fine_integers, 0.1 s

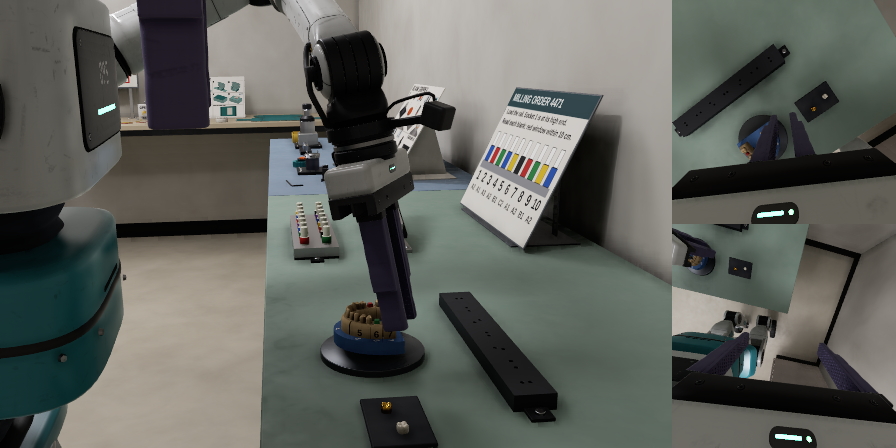R 231 -286 323, 0 0 -100, 0 -100 0, 128. L 423 -7 81, 18 -10 -98, -53 -85 -1, 22. Base. Camera 246 -646 336, 17 96 -23, 98 -18 -2
23091,-28593,32280,-31394,28,0,12800,42340,-722,8100,29542,-8507,3097,2228,0,0,0

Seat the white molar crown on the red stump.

23107,-28588,32269,-31393,29,-1,12800,41867,-3677,8165,27286,-11873,4424,2228,-1,1,0
